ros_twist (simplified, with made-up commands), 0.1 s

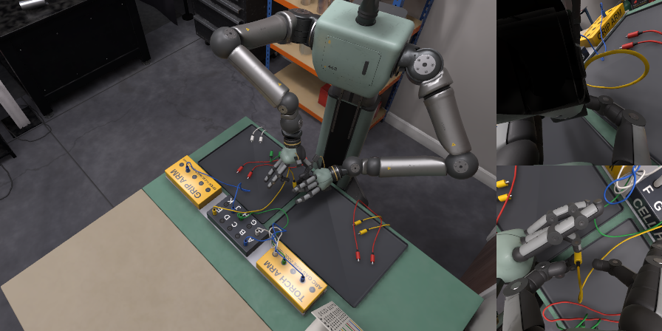R 495 -5 115, 31 29 -90, 70 -71 1, 36, tips 0 -28 128, 23 103 129, 0 26 131, -23 102 129. L 506 1 77, 69 -67 -27, -65 -42 -63, 7, tips 0 14 128, 23 -86 142, 0 -10 132, -23 -78 145. Base. Camera 1237 267 1271, -50 -32 -81, -52 85 -1

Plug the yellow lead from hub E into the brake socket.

right_twist: {linear: {x: 0.004, y: 0.003, z: -0.020}, angular: {x: 0.00, y: 0.00, z: 0.00}}
right_gripper: {position: 0.034}
right_thumb: {thumb_x: 0.000, thumb_y: 0.023, thumb_z: 0.001}
right_index: {index_x: 0.000, index_y: 0.000, index_z: 0.000}
right_middle: {middle_x: 0.000, middle_y: -0.025, middle_z: 0.001}
right_ring: {ring_x: 0.000, ring_y: 0.000, ring_z: 0.000}
left_twist: {linear: {x: 0.000, y: 0.000, z: 0.000}, angular: {x: 0.00, y: 0.00, z: 0.00}}
left_gripper: {position: 0.000}
left_thumb: {thumb_x: 0.000, thumb_y: 0.000, thumb_z: 0.000}
left_index: {index_x: 0.000, index_y: 0.000, index_z: 0.000}
left_middle: {middle_x: 0.000, middle_y: 0.000, middle_z: 0.000}
left_ring: {ring_x: 0.000, ring_y: 0.000, ring_z: 0.000}
cmd_vel: {linear: {x: 0.000, y: 0.000}, angular: {z: 0.00}}
